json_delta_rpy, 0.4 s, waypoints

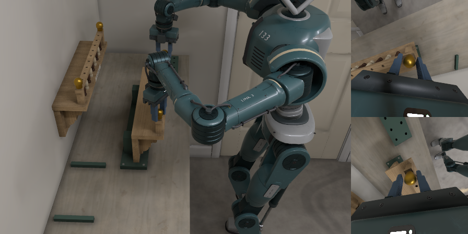R 453 -249 241, 0 -1 -100, -97 23 0, 36. L 450 144 241, 0 1 -100, 54 84 1, 36. Base. Camera 376 1170 1094, 1 -77 -64, -100 -3 2

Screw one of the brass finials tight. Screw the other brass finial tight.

{"right": {"position": {"x": -0.1, "y": 0.5, "z": -0.1}, "rotation": {"roll": 0.0, "pitch": 0.0, "yaw": 38.9}}, "left": {"position": {"x": 0.2, "y": 0.0, "z": 0.5}, "rotation": {"roll": -0.4, "pitch": 0.0, "yaw": 32.7}}, "base": {"forward": 0.0, "left": -0.1, "turn_left": 0.0}}
